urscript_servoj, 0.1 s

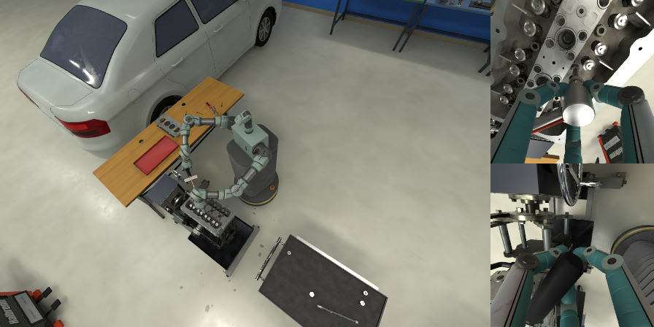R joints 111 36 -119 96 115 -76 -90, 583 -207 938, 24 1 -97, -95 19 -23, 6, tips 0 -15 148, 9 5 146, -8 -3 145. L joints 85 17 -60 56 110 -132 -21, 671 190 977, 14 6 -99, 20 98 9, 15, tips 0 24 145, 11 -5 145, -9 -3 145. Torso joints 322. Base. Camera 608 860 2515, -25 -43 -87, -78 62 -9
servoj([1.9353, 0.6200, -2.0728, 1.6669, 2.0089, -1.3226, -1.5742]) # right
rq_move(243) # right
set_thumb([0.000, -0.015, 0.148]) # right
set_index([0.009, 0.005, 0.146]) # right
set_middle([-0.008, -0.003, 0.145]) # right
servoj([1.4812, 0.3024, -1.0541, 0.9833, 1.9236, -2.3114, -0.3752]) # left
rq_move(229) # left
set_thumb([0.000, 0.024, 0.145]) # left
set_index([0.011, -0.005, 0.145]) # left
set_middle([-0.009, -0.003, 0.145]) # left
set_torso([0.322])
set_base([0.000, 0.000, 0.0000])

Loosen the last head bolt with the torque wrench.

servoj([1.8622, 0.5676, -1.9861, 1.3997, 2.0854, -1.3747, -1.8906]) # right
rq_move(247) # right
set_thumb([0.000, -0.008, 0.146]) # right
set_index([0.008, 0.005, 0.146]) # right
set_middle([-0.007, -0.011, 0.142]) # right
servoj([1.4895, 0.2977, -1.0691, 0.9646, 1.9231, -2.2942, -0.2650]) # left
rq_move(208) # left
set_thumb([-0.001, -0.012, 0.121]) # left
set_index([-0.014, 0.016, 0.122]) # left
set_middle([0.020, 0.021, 0.115]) # left
set_base([0.000, 0.000, -0.0001])
